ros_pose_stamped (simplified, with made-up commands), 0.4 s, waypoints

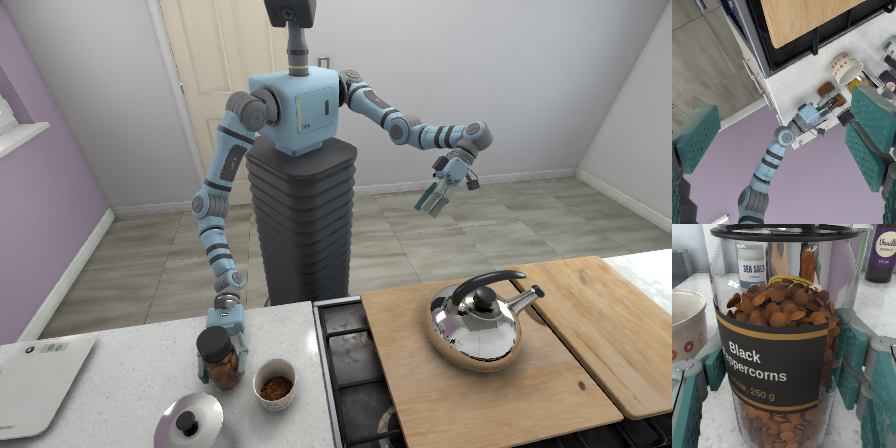R 421 -591 59, 81 -57 -12, -57 -82 0, 66. L 529 -9 267, -12 -70 -71, 63 -61 49, 90. Camera 828 -668 728, -55 58 -61, 72 70 2
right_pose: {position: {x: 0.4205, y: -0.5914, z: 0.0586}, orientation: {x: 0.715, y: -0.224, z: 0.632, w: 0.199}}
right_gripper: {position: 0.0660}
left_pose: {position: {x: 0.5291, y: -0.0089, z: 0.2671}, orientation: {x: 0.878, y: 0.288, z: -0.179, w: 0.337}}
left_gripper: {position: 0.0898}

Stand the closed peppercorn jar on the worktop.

right_pose: {position: {x: 0.4206, y: -0.5916, z: 0.0583}, orientation: {x: 0.715, y: -0.224, z: 0.632, w: 0.199}}
right_gripper: {position: 0.0988}
left_pose: {position: {x: 0.5292, y: -0.0092, z: 0.2672}, orientation: {x: 0.878, y: 0.288, z: -0.179, w: 0.337}}
